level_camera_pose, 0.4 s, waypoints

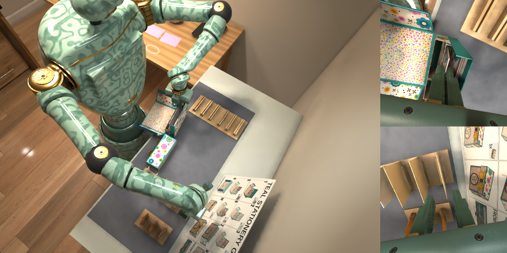R 50 915 126, -2 100 2, 83 3 -55, 28. L 13 931 588, 4 100 -2, 92 -4 -39, 1. Base. Camera 1875, 6 89 46, 100 -7 0
R512729282498600502583503445028 L503733397504600498592496461001 B500500500

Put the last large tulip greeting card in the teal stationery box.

L503736397504600498592496461000
